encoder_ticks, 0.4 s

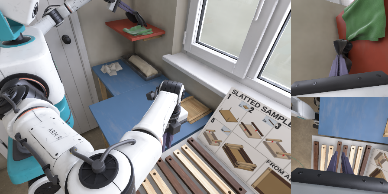R joints 114 74 -119 113 -86 82 -53, 397 -372 911, 0 0 -100, 100 0 0, 17. L joints 99 58 -73 68 -105 58 -79, 718 466 1188, 83 0 -55, -55 0 -83, 3. Torso joints 351. Base. Camera 147 -648 1452, 40 66 -63, 85 -52 -1
3350,2891,691,3331,1069,2982,1439,17,3172,2704,1214,2820,856,2711,1145,3,351,0,0,2048

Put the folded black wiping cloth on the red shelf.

3350,2891,691,3332,1068,2983,1440,17,3134,2774,1213,2924,843,2674,1191,0,351,0,0,2048
